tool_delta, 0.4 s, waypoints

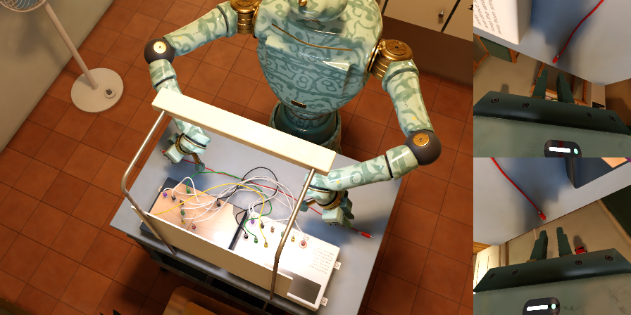R -294 1326 645, -54 81 23, -55 -14 -82, 19. L 274 1322 393, 53 81 -24, 27 11 96, 19. Base. Camera 1429, -5 91 42, 100 5 0

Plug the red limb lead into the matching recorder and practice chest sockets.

R514473548499476475500 L498514565501474523500 B500500500
